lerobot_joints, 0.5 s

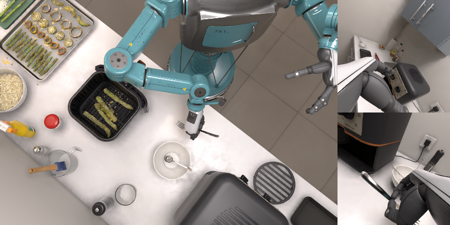R joints 109 44 -105 123 50 -82 128, 522 -169 87, 21 27 -94, 80 -60 0, 0, tips 18 36 107, 19 53 108, 7 44 67. L joints 92 21 -25 121 50 -109 131, 484 81 448, 44 -86 -26, -82 -51 26, 96, tips 15 12 123, 21 -106 124, 4 -106 125. Torso joints 290. Camera 639 -305 1221, -18 2 -98, 10 99 0
{"right_j1.pos": 108.6, "right_j2.pos": 44.4, "right_j3.pos": -105.0, "right_j4.pos": 123.1, "right_j5.pos": 50.3, "right_j6.pos": -82.2, "right_j7.pos": 128.2, "right_grip.pos": 0, "right_thumb_x.pos": 17.9, "right_thumb_y.pos": 35.7, "right_thumb_z.pos": 106.6, "right_index_x.pos": 19.4, "right_index_y.pos": 52.8, "right_index_z.pos": 107.9, "right_middle_x.pos": 6.7, "right_middle_y.pos": 43.7, "right_middle_z.pos": 67.5, "left_j1.pos": 92.4, "left_j2.pos": 21.1, "left_j3.pos": -24.7, "left_j4.pos": 121.3, "left_j5.pos": 50.4, "left_j6.pos": -109.4, "left_j7.pos": 131.4, "left_grip.pos": 100, "left_thumb_x.pos": 15.1, "left_thumb_y.pos": 11.9, "left_thumb_z.pos": 123.1, "left_index_x.pos": 21.2, "left_index_y.pos": -105.6, "left_index_z.pos": 124.3, "left_middle_x.pos": 4.1, "left_middle_y.pos": -106.2, "left_middle_z.pos": 125.3, "t1.pos": 289.8}

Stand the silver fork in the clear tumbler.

{"right_j1.pos": 116.7, "right_j2.pos": 50.4, "right_j3.pos": -98.9, "right_j4.pos": 114.5, "right_j5.pos": 60.4, "right_j6.pos": -80.8, "right_j7.pos": 117.4, "right_grip.pos": 0, "right_thumb_x.pos": 18.4, "right_thumb_y.pos": 38.6, "right_thumb_z.pos": 105.3, "right_index_x.pos": 19.3, "right_index_y.pos": 50.9, "right_index_z.pos": 106.7, "right_middle_x.pos": 6.7, "right_middle_y.pos": 44.5, "right_middle_z.pos": 67.1, "left_j1.pos": 92.5, "left_j2.pos": 21.1, "left_j3.pos": -24.7, "left_j4.pos": 121.3, "left_j5.pos": 50.5, "left_j6.pos": -109.5, "left_j7.pos": 131.4, "left_grip.pos": 100, "left_thumb_x.pos": 15.1, "left_thumb_y.pos": 11.9, "left_thumb_z.pos": 123.1, "left_index_x.pos": 21.2, "left_index_y.pos": -105.6, "left_index_z.pos": 124.3, "left_middle_x.pos": 4.1, "left_middle_y.pos": -106.1, "left_middle_z.pos": 125.3, "t1.pos": 289.4}
